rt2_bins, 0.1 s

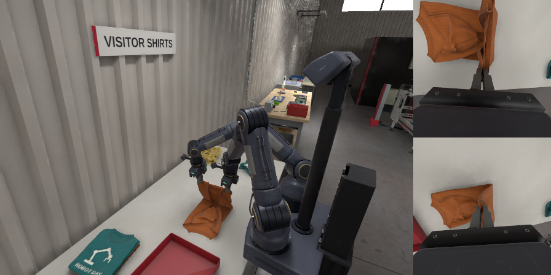R 514 8 184, -6 -22 -97, 15 -97 21, 5. L 356 -20 182, 12 -19 -97, 14 -97 21, 4. Base. Camera -94 853 889, 52 -76 -39, -81 -58 4

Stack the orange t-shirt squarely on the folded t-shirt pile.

0 127 139 122 124 127 128 239 127 139 122 124 127 128 252 128 128 128
